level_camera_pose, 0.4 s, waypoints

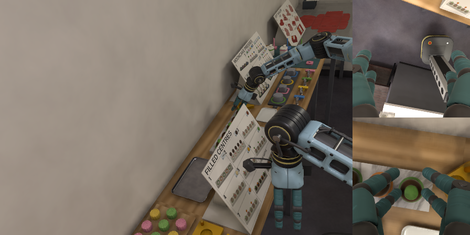R 151 901 1324, -47 87 18, 36 0 93, 32, tips 19 -24 131, 19 24 131, -19 24 131, -19 -24 131. L 145 598 464, 0 100 0, 23 0 97, 112, tips 19 66 131, 19 -66 131, -19 -66 131, -19 66 131. Base. Camera 1823, -11 56 82, 98 19 0
R538725581453587518536500593032t500500500i500500500m500500500r500500500 L536650366500600500523500597112t500500500i500500500m500500500r500500500 B500500500

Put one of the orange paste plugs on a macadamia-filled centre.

R549720571453587516532500595032
